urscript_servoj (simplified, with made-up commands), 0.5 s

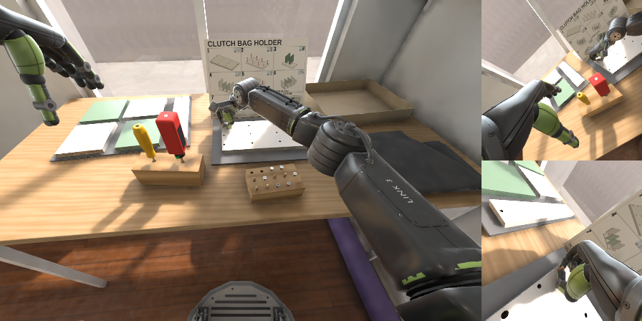R joints 84 -2 -82 38 77 -48 5, 683 66 26, 7 5 -100, 81 58 8, 0, tips 17 37 105, 19 55 107, 7 45 63, -10 43 56, -22 41 51. L joints 139 67 -92 116 98 -96 50, 381 281 306, 0 0 -100, -100 0 0, 96, tips 15 12 123, 21 -106 124, 4 -106 125, -13 -107 122, -28 -104 102. Torso joints 286. Base. Head 0 47. Camera 99 2 455, 68 0 -73, 0 -100 0
right: servoj([1.4662, -0.0360, -1.4350, 0.6587, 1.3384, -0.8449, 0.0959])
right: rq_move(255)
right: set_thumb([0.017, 0.037, 0.105])
right: set_index([0.019, 0.055, 0.107])
right: set_middle([0.007, 0.045, 0.063])
right: set_ring([-0.010, 0.043, 0.056])
right: set_little([-0.022, 0.041, 0.051])
left: servoj([2.4267, 1.1665, -1.6059, 2.0253, 1.7160, -1.6764, 0.8657])
left: rq_move(0)
left: set_thumb([0.015, 0.012, 0.123])
left: set_index([0.021, -0.106, 0.124])
left: set_middle([0.004, -0.106, 0.125])
left: set_ring([-0.013, -0.107, 0.122])
left: set_little([-0.028, -0.104, 0.102])
set_torso([0.286])
set_base([0.000, 0.000, 0.0000])
set_head([0.0009, 0.8234])

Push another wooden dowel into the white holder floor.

right: servoj([1.5035, -0.0274, -1.4165, 0.6843, 1.3374, -0.8971, 0.1095])
right: rq_move(242)
right: set_thumb([0.017, 0.032, 0.106])
right: set_index([0.018, 0.060, 0.108])
right: set_little([-0.022, 0.042, 0.052])
left: servoj([2.4294, 1.1663, -1.6044, 2.0272, 1.7178, -1.6787, 0.8679])
set_base([0.000, 0.000, 0.0003])
set_head([-0.0015, 0.8220])
